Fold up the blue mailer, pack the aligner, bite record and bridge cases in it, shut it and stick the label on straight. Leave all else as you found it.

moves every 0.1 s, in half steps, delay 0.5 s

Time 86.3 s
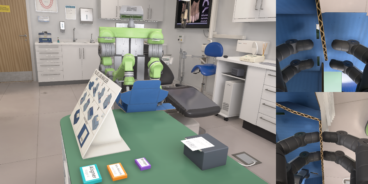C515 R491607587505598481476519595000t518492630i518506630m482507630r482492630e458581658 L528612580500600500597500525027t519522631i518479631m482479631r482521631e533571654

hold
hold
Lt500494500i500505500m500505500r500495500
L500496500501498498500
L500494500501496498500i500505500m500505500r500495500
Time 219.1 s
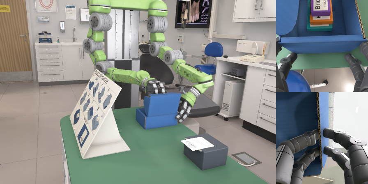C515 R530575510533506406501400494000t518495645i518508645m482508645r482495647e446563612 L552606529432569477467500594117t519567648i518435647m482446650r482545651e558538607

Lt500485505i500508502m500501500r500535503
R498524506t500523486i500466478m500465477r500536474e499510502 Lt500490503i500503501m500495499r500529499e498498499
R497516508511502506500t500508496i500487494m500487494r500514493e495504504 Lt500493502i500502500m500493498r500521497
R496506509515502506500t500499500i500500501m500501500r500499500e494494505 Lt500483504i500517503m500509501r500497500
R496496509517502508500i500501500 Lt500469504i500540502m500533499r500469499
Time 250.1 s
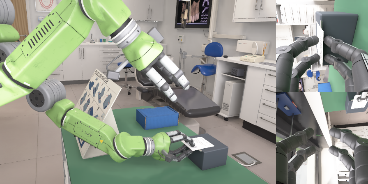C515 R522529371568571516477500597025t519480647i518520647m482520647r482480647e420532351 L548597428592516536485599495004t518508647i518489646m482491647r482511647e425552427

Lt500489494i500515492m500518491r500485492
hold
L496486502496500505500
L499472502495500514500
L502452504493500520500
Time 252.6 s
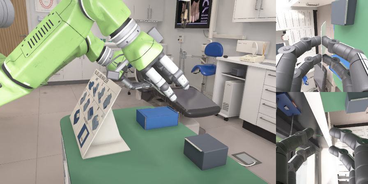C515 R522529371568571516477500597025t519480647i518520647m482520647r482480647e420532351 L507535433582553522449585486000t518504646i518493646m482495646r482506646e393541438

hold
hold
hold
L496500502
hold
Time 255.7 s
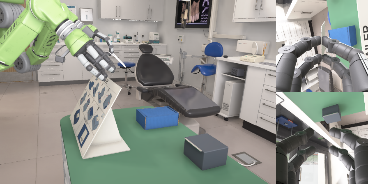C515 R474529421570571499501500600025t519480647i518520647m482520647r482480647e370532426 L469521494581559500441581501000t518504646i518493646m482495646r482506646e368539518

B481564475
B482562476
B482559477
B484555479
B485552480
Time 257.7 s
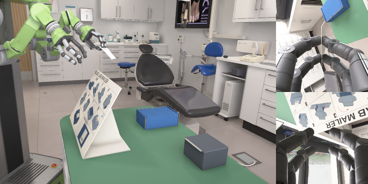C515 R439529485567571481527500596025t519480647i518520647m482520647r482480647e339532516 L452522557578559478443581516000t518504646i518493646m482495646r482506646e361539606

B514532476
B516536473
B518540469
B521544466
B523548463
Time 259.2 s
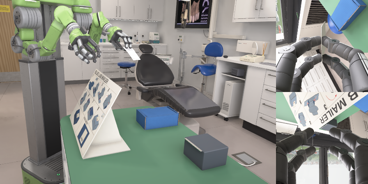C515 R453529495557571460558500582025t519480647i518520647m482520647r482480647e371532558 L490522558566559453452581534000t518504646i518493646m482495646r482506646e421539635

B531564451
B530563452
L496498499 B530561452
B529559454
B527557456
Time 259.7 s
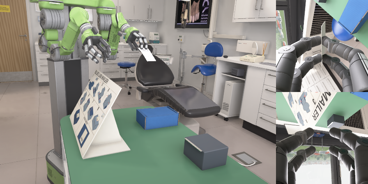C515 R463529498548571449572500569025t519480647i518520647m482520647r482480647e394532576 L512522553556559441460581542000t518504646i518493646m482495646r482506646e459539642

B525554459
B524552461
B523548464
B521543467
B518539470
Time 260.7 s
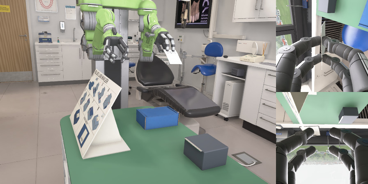C515 R481529499530572437590500543025t519480647i518520647m482520647r482480647e438532595 L543522536535559427474581553000t518504646i518493646m482495646r482506646e520539637

B504509493
hold
hold
hold
R532532511520500507500e519496472 L476534505497500498500e501498498
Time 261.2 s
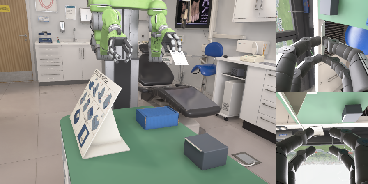C515 R484529499526571435593500537025t519480647i518520647m482520647r482480647e448532597 L549522531530559425478581554000t518504646i518493646m482495646r482506646e532539634

R567564520542500514500 L460570507494500498500e495540544
R582574524548500519500 L456586509491500498500
R581574526548500519500 L454584511491500498500
R578572526548500516500 L452582511494502498500
R574574525548500516500 L449582512494502498500
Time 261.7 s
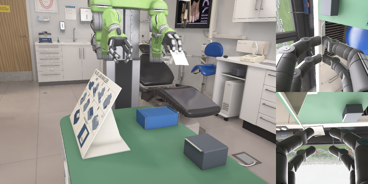C515 R486532500524576439593500537025t519480647i518520647m482520647r482480647e450532595 L547524531530558425479581554000t518504646i518493646m482495646r482506646e533540635

R574574525548500516500 L450582510492500497500
R576576525548500516500 L452582511492500497500
R575576524548500516500 L453582510494502498500
R570572523544500515500 L454580508494502498500
R545542516527500508500 L451580508494502498500
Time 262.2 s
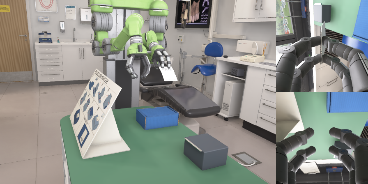C515 R507554508508598480593500536025t519480647i518520647m482520647r482480647e464520582 L534547533531553421481585549000t518504646i518493646m482495646r482506646e533550648

R517512510i500506501e516530485 L451576508493502500500i500514494m500515493r500484492e500508503
L466548509t500491496
Ri500501500 L485516506r500483492
hold
hold
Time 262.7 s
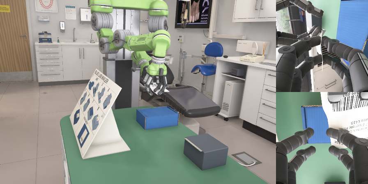C515 R525572514492598519593501536023t519480647i518518646m482520647r482480647e483508564 L521570534533547418483588544000t518504645i518493646m482497645r482507646e535556653

R501500498
hold
hold
L497496500
hold
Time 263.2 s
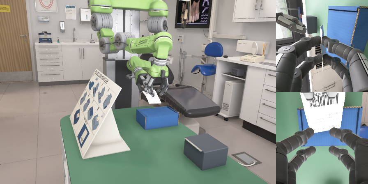C515 R525572515493598519593500536025t519479647i518521647m482520647r482480647e483513564 L517576535532545417484589542000t518504646i518493646m482496646r482507646e535557654

hold
hold
L507516488500504500500e498488499
L512532474500508500500e496492495
L513540470500510500500
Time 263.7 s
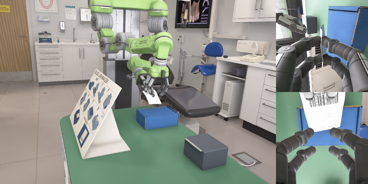C515 R525572515493598519593500536025t519479647i518521647m482520647r482480647e483513564 L517576535532545417484589542000t518504646i518493646m482496646r482507646e535557654

L512540471500508500500
L508534479498506499500
L506532489
L502528497500502500500
L499524502i500515492m500514493r500483491
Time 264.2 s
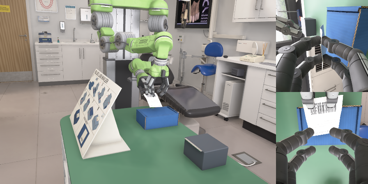C515 R525572515493598519593500536025t519479647i518521647m482520647r482480647e483513564 L519582530528546416486589543000t518504646i518493646m482496646r482507646e534556653

L498514503500502500500
hold
hold
L500498503501502498500
L500498503501504496500
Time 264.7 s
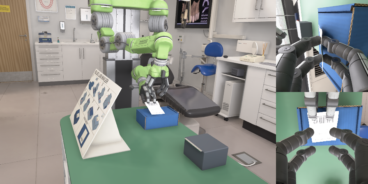C515 R525572515493598519593500536025t519479647i518521647m482520647r482480647e483513564 L520591527526545415487589543000t518504646i518493646m482496646r482507646e534558651

L499498502501506496500
L499498502502508494500
L500498503502506494500
L500500503501506496500
L499498502500504497500
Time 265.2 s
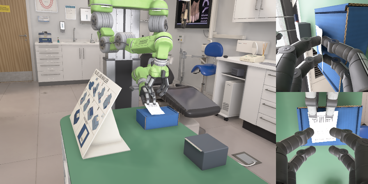C515 R525572515493598519593500536025t519479647i518521647m482520647r482480647e483513564 L520591527525545414489589544000t518504646i518493646m482496646r482507646e534558652

L499498502
hold
hold
R499526502
R499554502
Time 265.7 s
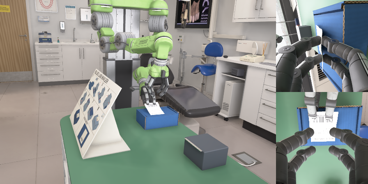C515 R525572515493598519593500536025t519479647i518521647m482520647r482480647e483513564 L520591527522545414496589546000t518504646i518493646m482496646r482507646e534558653

R499564502
R499560502
R499556502
R499548502 Li500515493m500513494
R498534503
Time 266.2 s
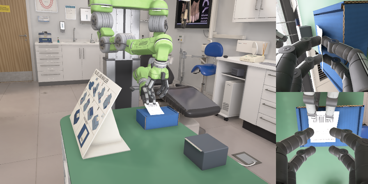C515 R525578515492598519593500536025t519479647i518521647m482520647r482480647e483516564 L520591527522545414496589546000t518504646i518493646m482496646r482507646e534558653

R499524502
R500522503
R498522503
R496520505r500499500
Rt499500500
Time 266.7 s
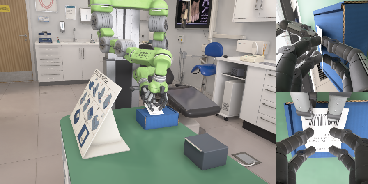C515 R525592515493598519593500536025t519479647i518521647m482520647r482480647e483524564 L520591527522545414496589546000t518504646i518493646m482496646r482507646e534558653

Ri500500501m500501501
Rt499500499m500502501r500498501
L500500500500500500500
Rr500498502
Rm500503502
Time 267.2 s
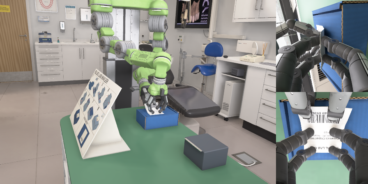C515 R525594514493598518593500536025t519480647i518520646m482519646r482480646e483525564 L520592527522546414496589546000t519504646i518492646m482496646r482507646e534558653

Rt501500501
L500500500
Rm500503502r500497502
hold
Rm500504502 Li500515493
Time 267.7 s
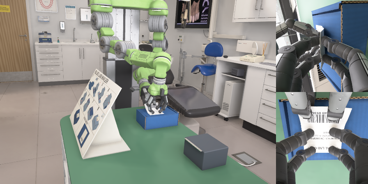C515 R525594514494598518593500536024t518480646i518520647m482519646r482480646e483525564 L520592527522546414496589546000t519504646i518492646m482496646r482507646e534558653

L500500500t500492495i500515492m500512493r500484491
Ri500501500
Rr500496502
Rr500496503 Lt500494495i500513492m500510493r500486491
Rm500505503 Lt500493496i500513493m500511494r500486492
Lt500497498i500506497m500505497r500493496
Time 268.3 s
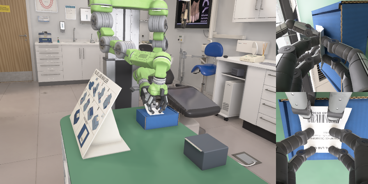C515 R525594514494598518593500536024t519480647i518520647m482519646r482480646e483525564 L520592527522546414496589546000t519504646i518492646m482496646r482507646e534558653

Ri500501501m500505502r500495503 Lt500502501i500498501m500498501r500502501
Lt500503500i500496501m500496501r500504501
Rm500506502 Lt500504500i500496501m500496501
Rr500494502 Li500496500m500496500r500503500
Ri500499500 Lt500502500i500497500m500497500r500503500
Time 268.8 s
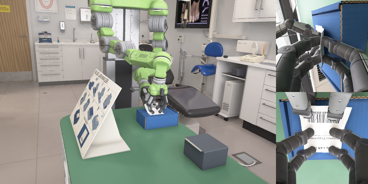C515 R525594514494598518593500536025t519480647i518520646m482519647r482481647e483525564 L520592527522546414496589546000t519505645i518493645m482496645r482507645e534558652

Ri500499499r500493502 Lt500508501i500493500m500491500r500508500
Lt500515501i500488500m500486500r500516500
Rm500507502 Lt500517501i500490501m500487501r500517501
Lt500513500r500513500
Rr500493503 Lr500510500
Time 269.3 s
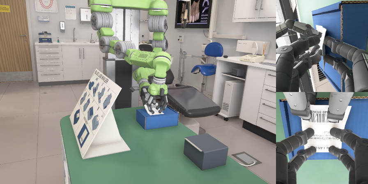C515 R525594514494598517593500536025t519480647i518521647m482520647r482481646e483525564 L520592527522546414496589546006t519510645i518488646m482490646r482512646e534558653

Rr500492503 Lt500506501i500501500m500501500r500506501
Lt500497500i500509497m500509497r500494499
Lt500491498i500515495m500515495r500486497
Rm500508503 Lt500490498i500516495m500516495r500484496
Rr500491503 Lt500495499i500507498m500507498r500491498
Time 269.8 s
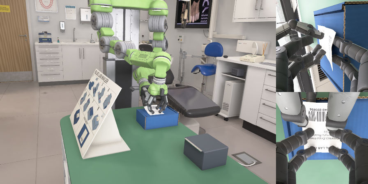C515 R525594514494598517593500536024t519480647i518520646m482520646r482481646e483525564 L520591527522545413496589545032t518525645i518477647m482476647r482526646e534558652

Lt500497500i500502500m500502500
Lt500500501i500498502m500498502r500500501
Rr500491503 L499496502t500501501i500497502m500497502r500502501
Rm500509503r500490503 L500490500t500501501i500497502m500497502r500502501
L500488500t500501501i500497502m500497502
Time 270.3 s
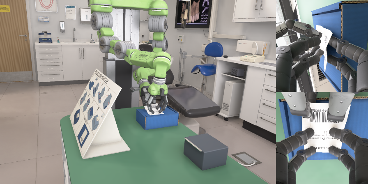C515 R525594514494598517593500536024t519480647i518520646m482520646r482481646e483525564 L520592527522546414496589546007t518515644i518492642m482492642r482514644e534558652

L499490502r500501501
L499492502m500498501
Rm500510503 L499492502
Rr500489503 L499492502t500499500
L499492502i500499500
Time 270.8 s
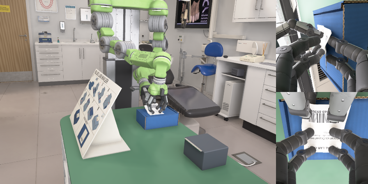C515 R525594514494598517593500536024t519480647i518520646m482519646r482480646e483525564 L520590527522546414496589546012t518517646i518489645m482488645r482517646e534557653

L497492500t500501500i500493501m500494501r500501500
Rm500511502 L497494500t500506500i500489501m500490501r500506500
Rm500511503 L497494500
Lt500504499
Rm500511503r500488504 L500500500
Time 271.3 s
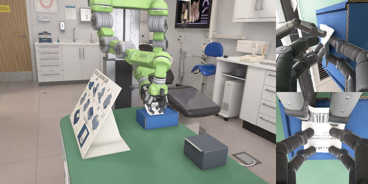C515 R525594514494598517593500536024t519480647i518520646m482519646r482480646e483525564 L520589527522546414496589546015t518519647i518488646m482487646r482517646e534557653

Lt500499500
hold
Rm500511503
Rr500487503
L498502499
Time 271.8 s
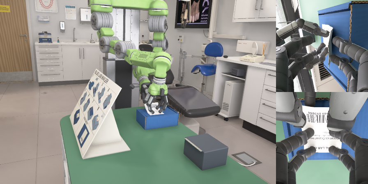C515 R525594514494598517593500536024t519480647i518520646m482520646r482481646e483525564 L520587527522545414496589546032t518525646i518477647m482477647r482523646e534557653

Rm500511503 L498504499
hold
Rr500487504
hold
Rr500486504 L502500501
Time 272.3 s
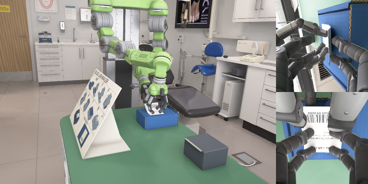C515 R525594514494598517593500536024t519480647i518520646m482520646r482480646e483525564 L520588527522546414496589546031t518524647i518477647m482477647r482523646e534557653

L504500515498490503500
L509498532498480509500
L528498536510478513500
L550498527525482514500
Rm500511504r500486504 L567498518539490514500
L578498509548496516500
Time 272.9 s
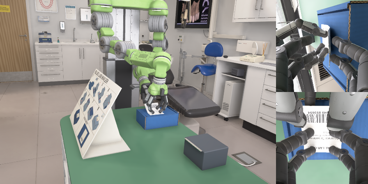C515 R525594514494598517593500536024t519480647i518520646m482520646r482480646e483525564 L520588528523545414495589546031t518524647i518477647m482477647r482523646e535557653

L582498501550500520500
Rm500512503r500486503 L581496498549504524500
R493508510496500499500 L580490493544506528500
R492496514484500495500 L580486487540508533500
R492498521478500493500 L577484488538510536500
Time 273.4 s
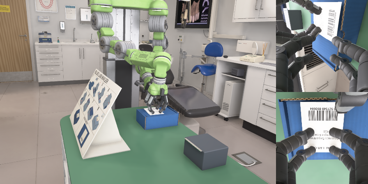C515 R525594514494598517593500536024t519480647i518520646m482520647r482480647e483525564 L533588536528565429477576561031t518524647i518477647m482477647r482523646e534552653

R491504526478500493500m500501500r500499500 L572482491534510535500
R492512521485500494500m500492498r500510498 L548486496520506523500
R494520511m500490497r500512497 L517492500
R496520505m500490497r500512497
R496516505m500492498r500511498 L497500500501498498500
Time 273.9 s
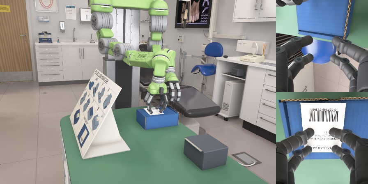C515 R525594515497600509593500536024t519480647i518520646m482530650r482468649e478532573 L554588535502592461466537586031t518524647i518477647m482477647r482523646e539543632

R498502506m500494499r500510499
R497486510
R494486518r500504500
R490494527m500502501r500499501
R490510523r500496501
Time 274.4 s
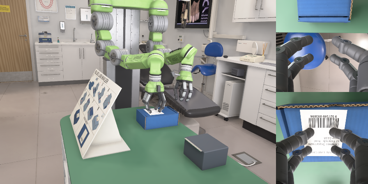C515 R524595518501600498593500536024t519480647i518520646m482522646r482476646e474537578 L562585535488596473465522591031t518524647i518477647m482477647r482523646e545538624

R494520511
R499518502m500502500
hold
Rr500498501
Rm500502501r500497501
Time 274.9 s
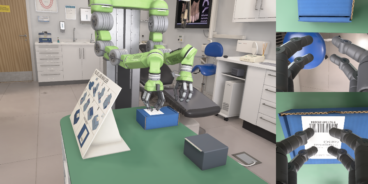C515 R522594522500600499593500536024t519480647i518520646m482518646r482483646e472538582 L562586535488596473465521591031t518524647i518477647m482477647r482523646e544538624

hold
Rt499499499
R497508500t499497499i500502500m500505501r500494501
R498486499t499491499i500508500m500512501r500487501
R500456497t500488500i500512500m500519501r500480501
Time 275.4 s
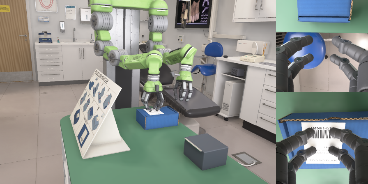C515 R522596522501600499593500536024t519480647i518520646m482519646r482481646e472538582 L562585535488596473465521591031t518524647i518477647m482477647r482523646e545538624

R503426490503500502500m500513500r500487500
R504412485508500503500i500506500m500504500r500496500
R506408482509502504500r500502500
R506412479509502504500m500498500
R504442485506500502500
R501480496
hold
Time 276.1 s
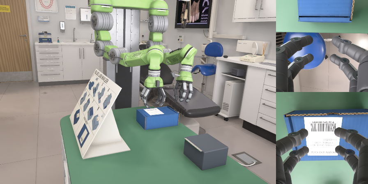C515 R523585520499600501593500536048t518468646i518531646m482535647r482464647e475530578 L562586535488596473465521591031t518524647i518477647m482477647r482523646e545538624

hold
hold
hold
hold
hold
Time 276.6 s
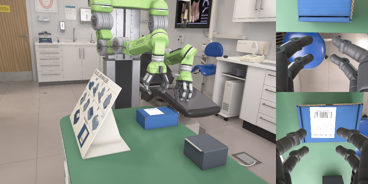C515 R524570517497600506593500535050t518467646i518533646m482533647r482467647e478520573 L562586535488596473465521591031t518524647i518477647m482477647r482523646e544538624

R499498502
hold
hold
hold
hold
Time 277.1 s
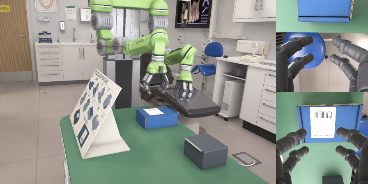C515 R524570517497600506593500536050t518467646i518533646m482533647r482467647e478520573 L562586535488596473465521591031t518524647i518477647m482477647r482523646e544538624

hold
hold
hold
hold
hold
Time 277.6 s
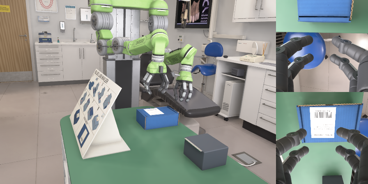C515 R524570517497600506593500536050t518467646i518533646m482533647r482467647e478520573 L562586535488596473465521591031t518524647i518477647m482477647r482523646e544538624

done
